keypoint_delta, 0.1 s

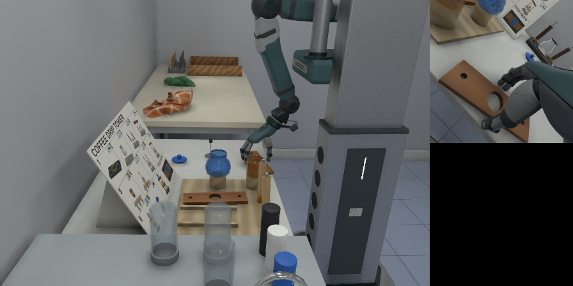R 171 580 1289, 0 100 0, -98 0 -19, 71, tips 15 4 125, 24 90 125, 6 89 125. Base. Camera 600, 1 37 93, 100 -2 0

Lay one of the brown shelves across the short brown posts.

R500506500495500499504500501t500504500i500497500m500499500 B500500500
